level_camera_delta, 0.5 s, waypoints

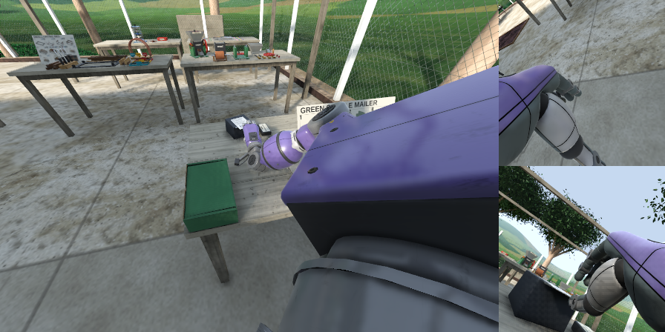R -16 415 682, -15 47 87, -8 -88 46, 23, tips 15 28 124, 21 65 126, 4 66 125, -12 67 121. L -435 374 -129, 3 100 -3, 71 -4 -71, 96, tips 15 12 123, 21 -105 125, 4 -106 125, -12 -106 122. Base. Head -57 43. Camera 1291, 0 68 73, 100 0 0

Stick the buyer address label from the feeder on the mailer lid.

R495512529500500500501t500500500i500500500m500500501 L500500500t500500500i500499499m500500500 E500500
